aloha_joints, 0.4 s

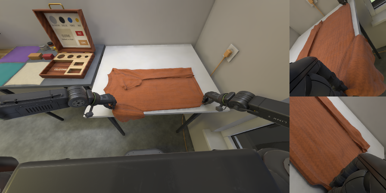R joints 68 94 -100 116 -123 23 -153, 412 -397 795, 3 1 -100, 97 25 3, 0, tips 13 31 106, 17 44 106, 3 43 106, -11 39 102, -23 40 92. L joints 90 68 -118 127 70 -30 3, 394 170 821, 0 -1 -100, -49 87 -1, 0, tips 13 -31 106, 20 -41 105, 4 -43 106, -11 -38 102, -23 -40 92. Torso joints 666. Base. Head -3 56. Camera 123 -4 1324, 56 -3 -83, -5 -100 0
[1.571, 1.194, -2.056, 2.222, 1.226, -0.532, 0.055, 0.00, 0.013, -0.031, 0.106, 0.020, -0.041, 0.105, 0.004, -0.043, 0.106, -0.011, -0.038, 0.102, -0.023, -0.040, 0.092, 1.181, 1.633, -1.746, 2.024, -2.155, 0.407, -2.671, 0.00, 0.013, 0.031, 0.106, 0.017, 0.044, 0.106, 0.003, 0.043, 0.106, -0.011, 0.039, 0.102, -0.023, 0.040, 0.092, 0.666, 0.000, 0.000, 0.000, -0.052, 0.979]

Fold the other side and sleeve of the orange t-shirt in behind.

[1.644, 1.170, -2.015, 2.178, 1.398, -0.604, -0.039, 0.00, 0.015, -0.054, 0.097, 0.016, -0.029, 0.100, 0.004, -0.037, 0.103, -0.011, -0.039, 0.102, -0.023, -0.040, 0.092, 1.185, 1.636, -1.743, 2.035, -2.189, 0.428, -2.615, 0.00, 0.015, 0.054, 0.097, 0.016, 0.031, 0.101, 0.004, 0.037, 0.103, -0.011, 0.038, 0.102, -0.023, 0.040, 0.092, 0.666, 0.000, 0.000, 0.000, -0.052, 0.979]
